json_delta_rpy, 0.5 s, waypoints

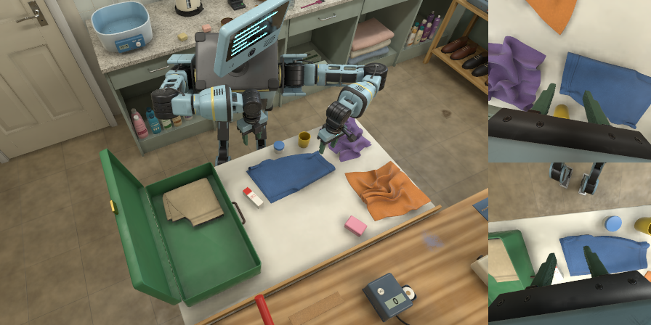R 384 59 184, 0 0 -100, -53 85 0, 52. L 383 376 114, 1 -3 -100, 53 -84 3, 53. Base. Camera 1261 57 1240, -58 -2 -81, 0 100 -3

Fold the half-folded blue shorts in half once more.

{"right": {"position": {"x": 0.1, "y": 0.0, "z": 0.1}, "grip": 0.48}, "left": {"position": {"x": 2.8, "y": 0.3, "z": -97.3}, "rotation": {"roll": -3.1, "pitch": -2.2, "yaw": 0.5}}, "base": {"forward": 0.1, "left": 0.0, "turn_left": 0.0}}
